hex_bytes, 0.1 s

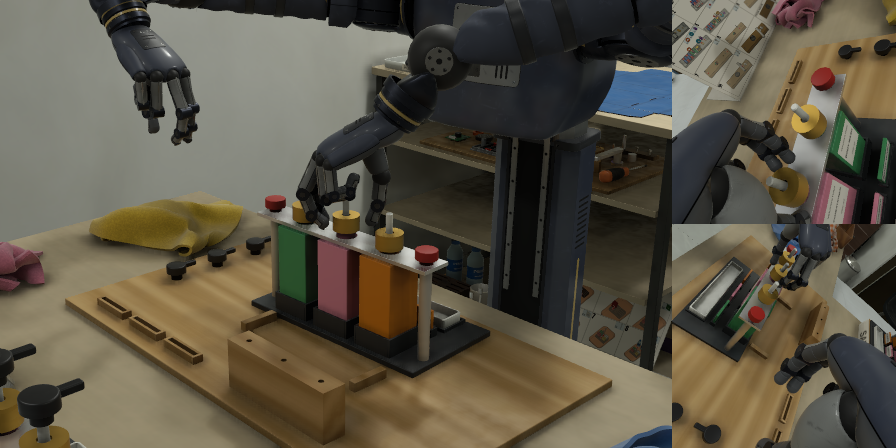R -224 342 1280, 0 100 0, 68 0 -74, 50, tips 15 14 124, 23 79 126, 6 79 125, -10 41 66, -21 39 59. L 14 408 1120, 0 100 0, 100 0 -3, 43, tips 15 -18 124, 24 -75 126, 7 -75 125, -10 -40 65, -22 -39 59. Base. Camera 1371, 0 35 94, 100 0 0

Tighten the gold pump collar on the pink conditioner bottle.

8008008008008008007A28008008008008008008008008008008008008008008008077F78057FB7FF68B8D6800800800800800800800800800800800800800800800800800800
